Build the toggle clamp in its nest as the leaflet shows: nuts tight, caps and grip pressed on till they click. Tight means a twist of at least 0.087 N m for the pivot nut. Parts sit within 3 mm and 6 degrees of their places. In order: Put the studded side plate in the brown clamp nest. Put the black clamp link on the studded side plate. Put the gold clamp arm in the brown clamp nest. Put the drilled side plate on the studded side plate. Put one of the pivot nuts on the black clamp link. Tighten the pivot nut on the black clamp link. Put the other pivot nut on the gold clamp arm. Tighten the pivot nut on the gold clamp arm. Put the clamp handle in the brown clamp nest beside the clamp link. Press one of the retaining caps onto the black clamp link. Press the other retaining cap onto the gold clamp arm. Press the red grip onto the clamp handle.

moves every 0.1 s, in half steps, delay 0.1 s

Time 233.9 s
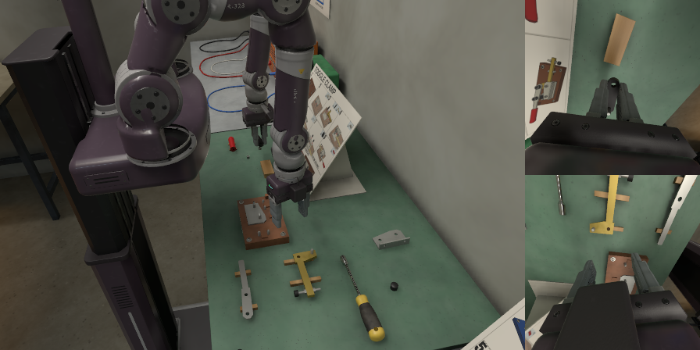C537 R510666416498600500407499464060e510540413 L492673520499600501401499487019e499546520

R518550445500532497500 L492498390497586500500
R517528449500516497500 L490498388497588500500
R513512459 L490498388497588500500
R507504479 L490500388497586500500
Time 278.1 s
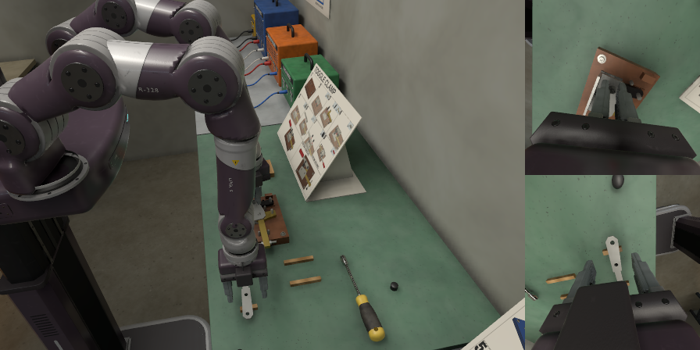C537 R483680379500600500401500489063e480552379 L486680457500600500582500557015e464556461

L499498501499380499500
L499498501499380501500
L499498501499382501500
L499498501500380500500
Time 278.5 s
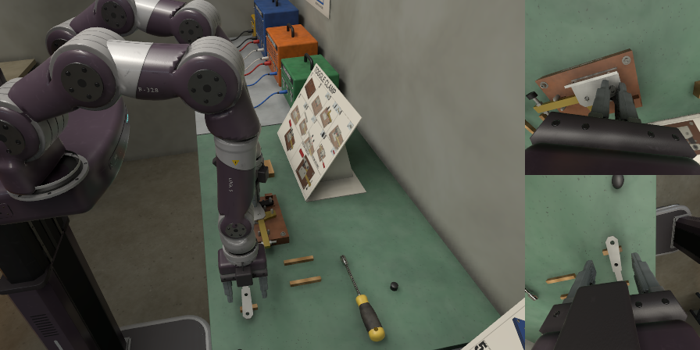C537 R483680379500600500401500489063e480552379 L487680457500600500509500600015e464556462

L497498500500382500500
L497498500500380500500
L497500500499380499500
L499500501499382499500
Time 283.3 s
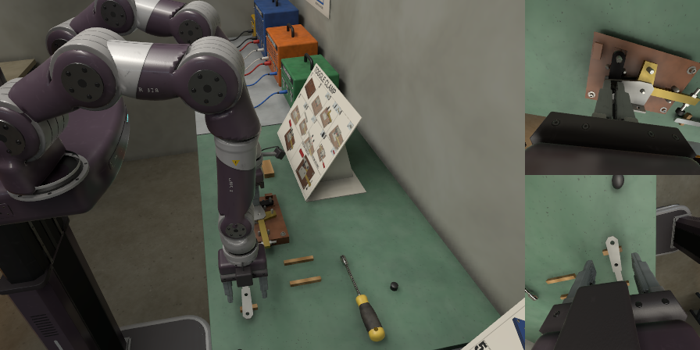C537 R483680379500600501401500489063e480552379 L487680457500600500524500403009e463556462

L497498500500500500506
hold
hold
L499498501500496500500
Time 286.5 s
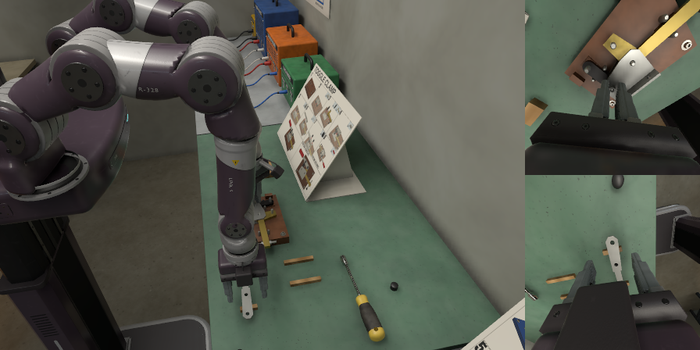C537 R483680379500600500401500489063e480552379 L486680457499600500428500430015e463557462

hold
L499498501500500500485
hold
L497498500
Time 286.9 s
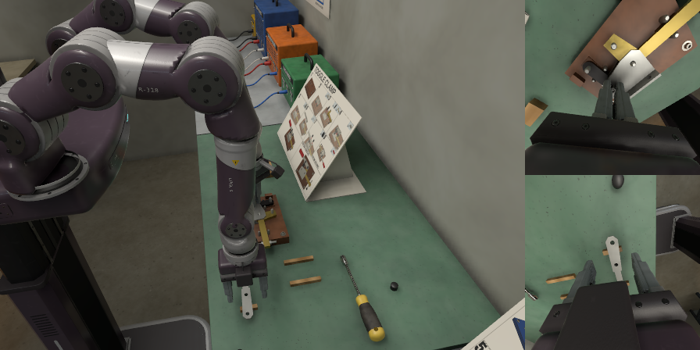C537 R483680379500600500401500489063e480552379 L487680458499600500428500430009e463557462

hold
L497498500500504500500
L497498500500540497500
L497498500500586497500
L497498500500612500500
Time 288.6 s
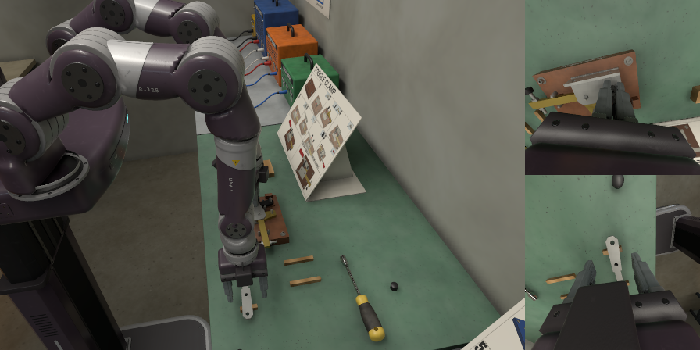C537 R483680379500600500401500489063e480552379 L487680457501600500544500590009e463557462

L497498503500620500500
L497498503500620500500
L497498500500618500500
L497498500500620500500
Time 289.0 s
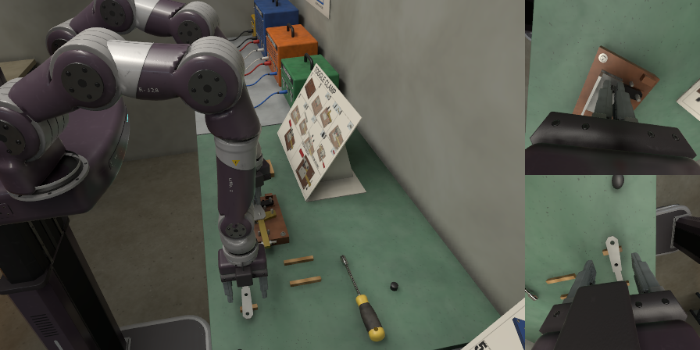C537 R482680379500600501401500489063e480552379 L487680457500600500597500523009e463557462

L499498501500620500500
L499498501500618500500
L499498501500620500500
L499498501501620499500
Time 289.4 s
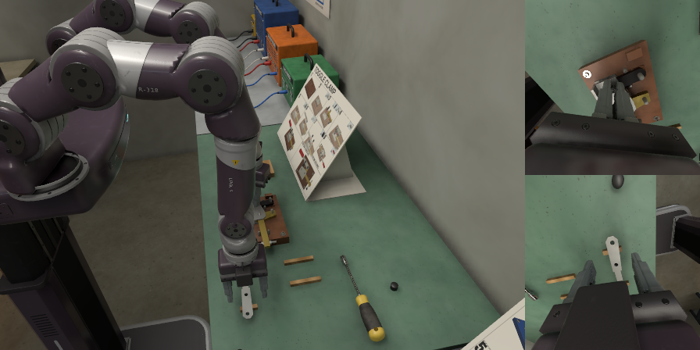C537 R482680379500600500401500489063e480552379 L487680457500600500580500440009e463557462

L499498501501614499500
L499498501500580500500
L499498501500536500500
hold
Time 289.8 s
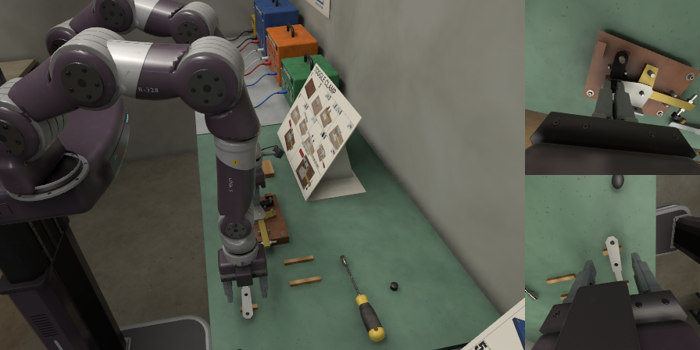C537 R483680379500600500401500489063e480552379 L487680457500600500525500403009e463557462

hold
L497498500500500500510
L497498500500500500506
hold
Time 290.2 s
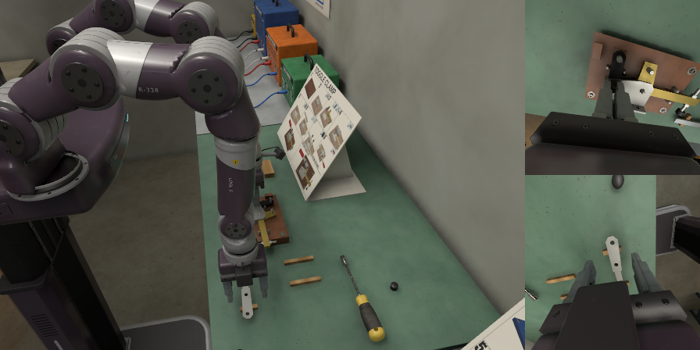C537 R483680379500600500401500489063e480552379 L487680457500600500524500403019e463557462

hold
L499498501500482500500
L499498501500436500500
L499498501500398500500
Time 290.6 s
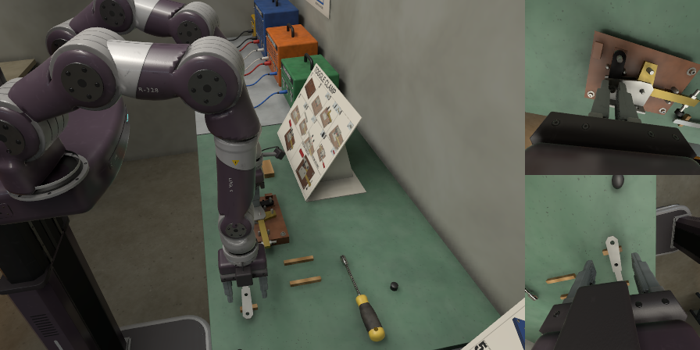C537 R483680379500600500401500489063e480552379 L487680457500600500534500406015e463557462

L497498500500384500500
L497498500500382500500
L499498501500380500500
L499498501500380500500
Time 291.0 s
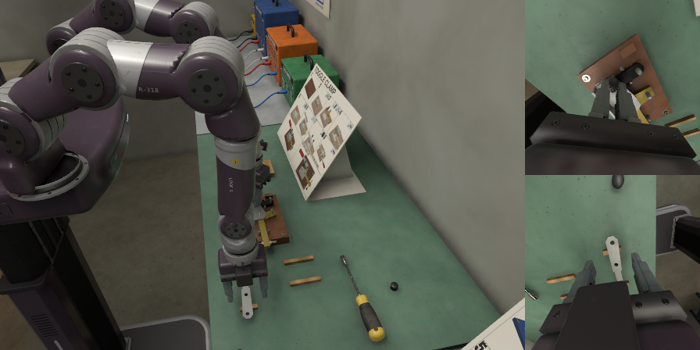C537 R483680379500600500401500489063e480552379 L487680457500600500593500463015e463557462

L499498501500380500500
L499498501500380500500
L499498501500380500500
L497498500500382500500
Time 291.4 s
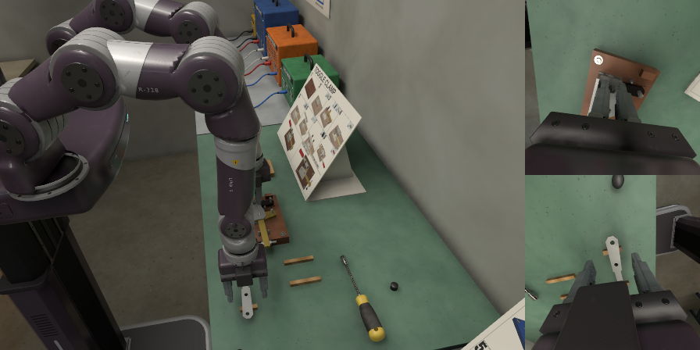C537 R483680379500600500401500489063e480552379 L487680457500600500582500557015e463557462

L497498500500380500500
L497498500500382500500
L497500503500380500500
L497500503500380500500
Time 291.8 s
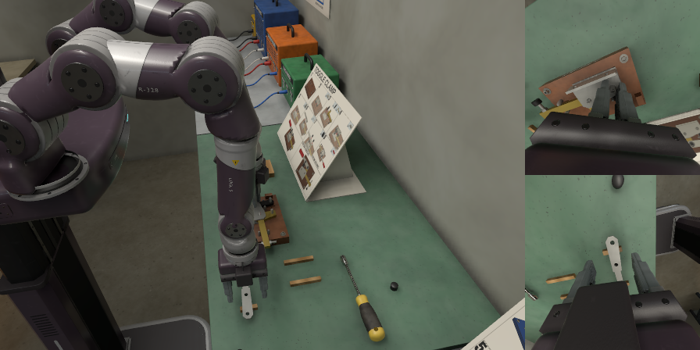C537 R483680379500600500401500489063e480552379 L487680457500600500509500600015e463557462

L497498500500380500500
L497498500500380500500
L497498500500382500500
L499498501500382500500
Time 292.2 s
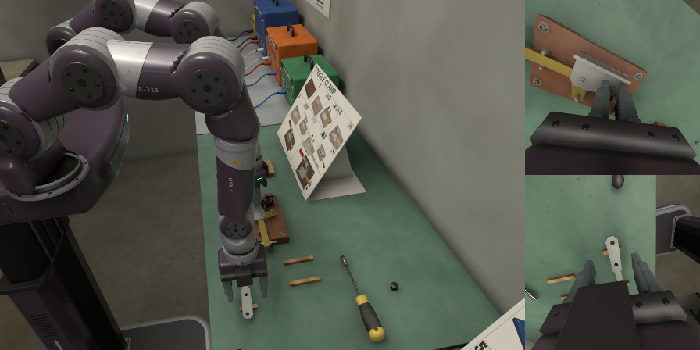C537 R483680379500600500401500489063e480552379 L487680457500600500438500578015e463557462

L499498501500380500500
L499498501500382500500
L497498500500382500500
L497498500501380499500
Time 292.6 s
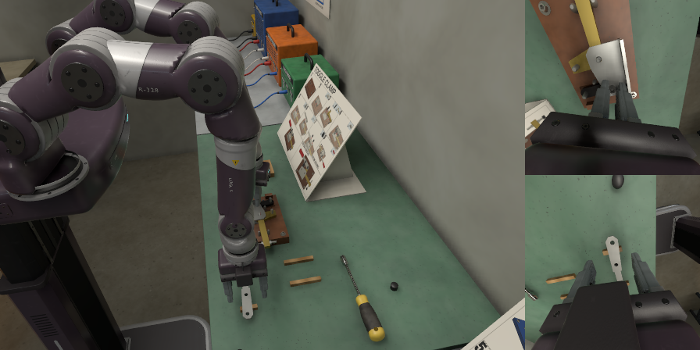C537 R483680379500600500401500489063e480552379 L487680457500600500400500503015e463557462

L497498500501380499500
L499498501499398499500
L499500501499444499500
hold
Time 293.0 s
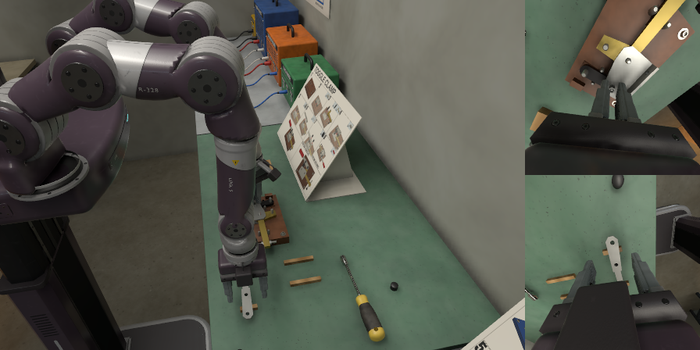C537 R483680379500600500401500489063e480552379 L487680457500600500428500431015e463557462

hold
hold
L499498501500500500485
hold
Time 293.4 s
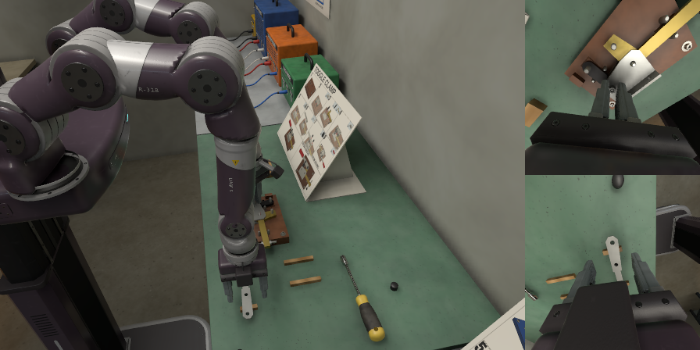C537 R483680379500600500401500489063e480552379 L487680457500600500428500430012e463557462

hold
hold
L499498501500518500500
L499498501500562500500
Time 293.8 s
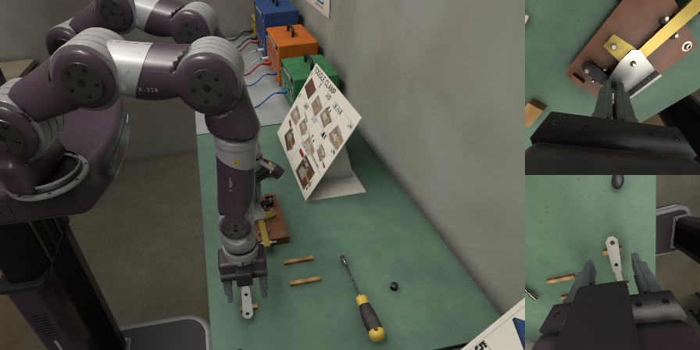C537 R483680379500600500401500489063e480552379 L487680457500600500425500433009e463557462

L497498500500598500500
L497498500500614500500
L497498500500614500500
L499498501500614500500
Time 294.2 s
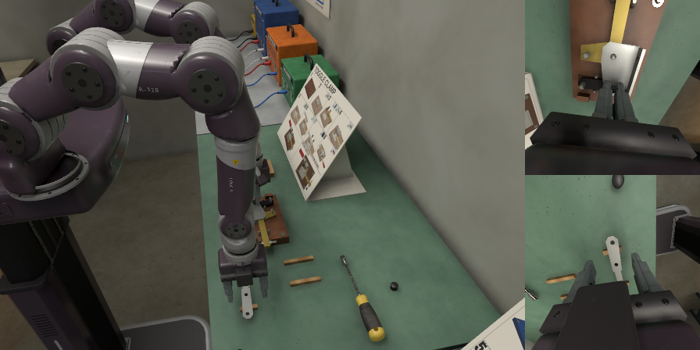C537 R483680379500600500401500489063e480552379 L487680457500600500400500504009e463557462

L497498500500614500500
L497498500500614500500
L497498500500616500500
L497498500500614500500
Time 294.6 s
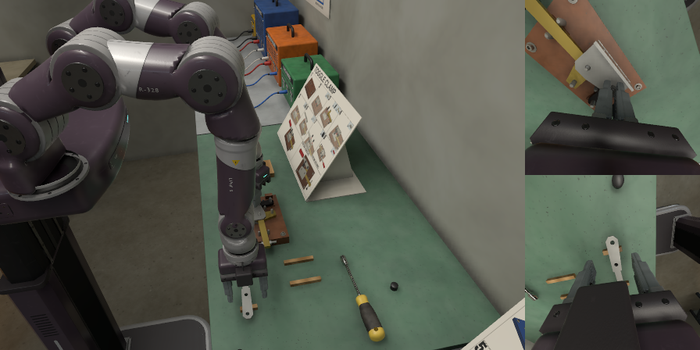C537 R483680379500600500401500489063e480552379 L487680457500600500437500577009e462557462

L496498501500614500500
L496498501500614500500
L496498501500616500500
L497498503500616500500
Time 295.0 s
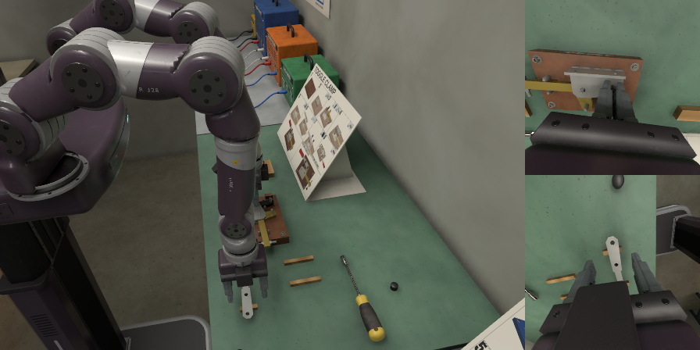C537 R483680379500600500401500489063e480552379 L487681457500600500515500599009e462557462

L497498503500616500500
Re499502501 L497498503500614500500e508500500
L497498500500604500500
L497498500500576500500
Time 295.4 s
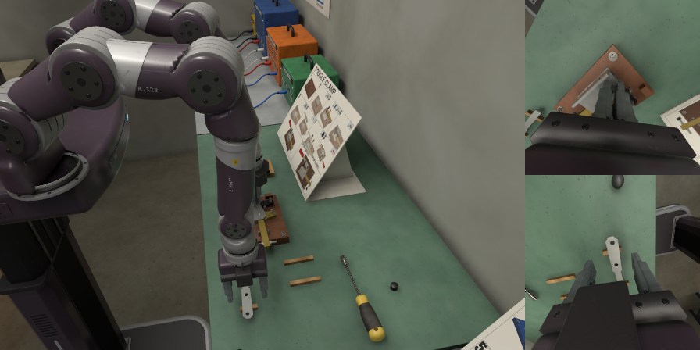C537 R482680379500600500401500489063e480552379 L487681457500600500583500556009e463557462

L497498500500550500500
L499498501500540500500
L499498501500540500500
L499498501500540500500
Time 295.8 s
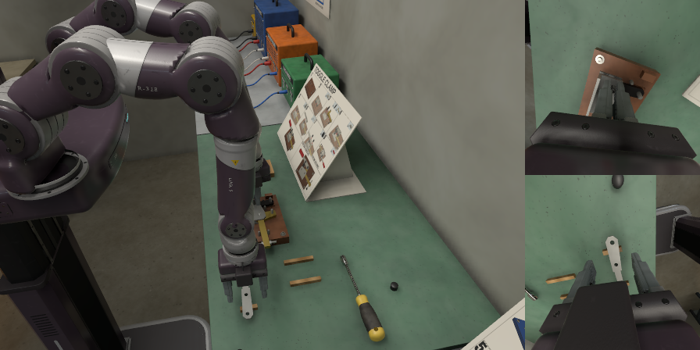C537 R482680379500600500401500489063e480552379 L487681457500600500598500522009e463557462

L499498501500538500500
L499498501500538500500
L499498501500540500500
L499498501500540500500
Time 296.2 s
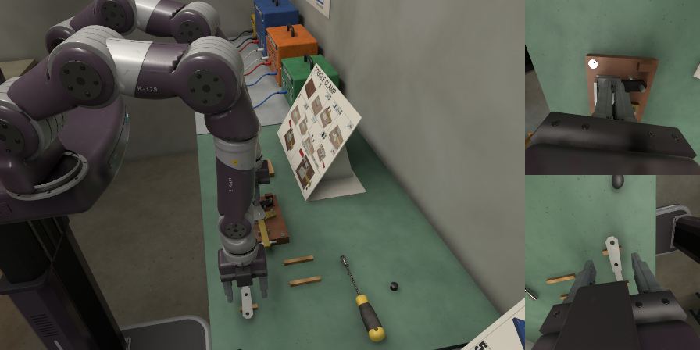C537 R482680379500600500401500489063e480552379 L487681457500600500600500497009e463557462

L499498501500538500500
L499498501500538500500
L499498501500536500500
L499498501500526500500
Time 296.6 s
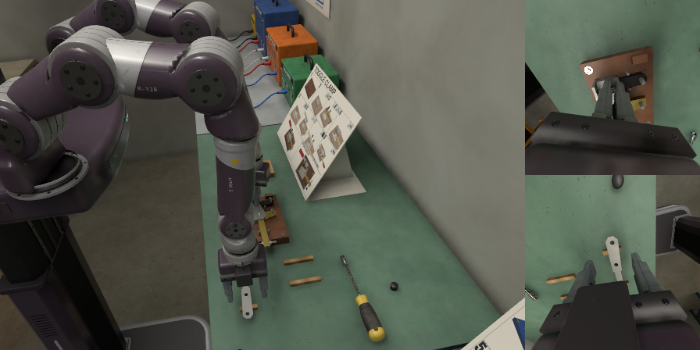C537 R482680379500600500401500489063e480552379 L487681457500600500595500470009e463557462

L499498501500518500500
L499498501500514500500
L499498501500496500500
hold
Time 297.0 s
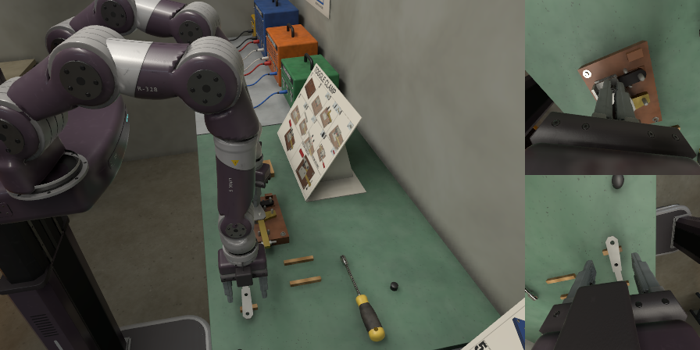C537 R483680379500600500401500489063e480552379 L487681457500600500593500464009e463557462

hold
hold
hold
L499498501500500500510
L499498501500500500509
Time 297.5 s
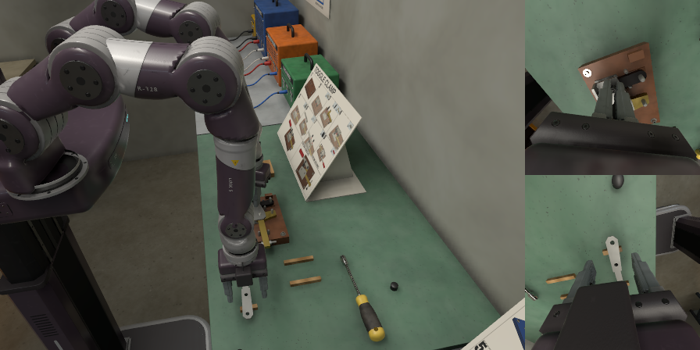C537 R483680379500600500401500489063e480552379 L487681457500600500594500465019e463557462

hold
hold
L496490501500498500500
L496468507500494500500
L497452520500480500503
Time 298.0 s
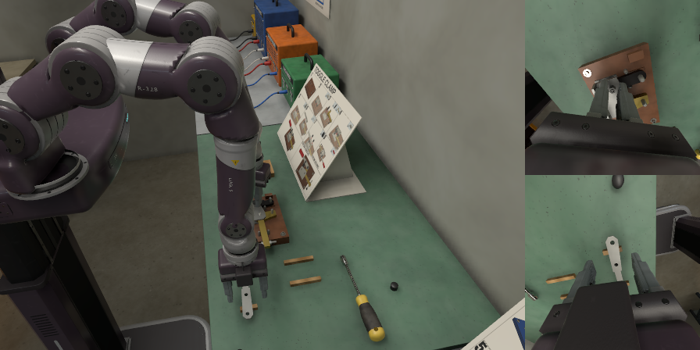C537 R483680379500600500401500489063e480552379 L487679458500600500594500466018e463554462

L499466541500448500500
L500486559500420500500
L500496571500408500500
L500498571500408500505
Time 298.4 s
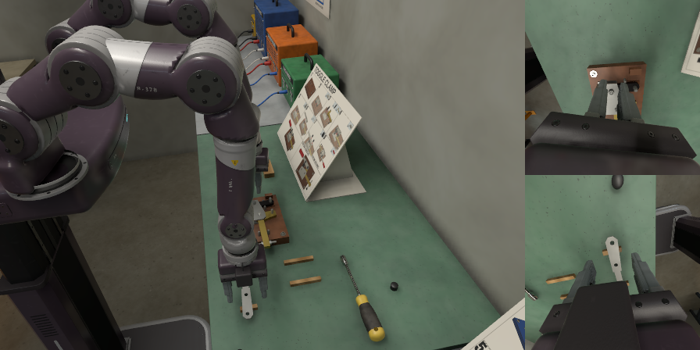C537 R482680379500600501401500489063e480552379 L487673467500600500600500508021e463550471

L498498572500406500500
L500498571500406500500
L500498571501406501500
L500500571501406501505
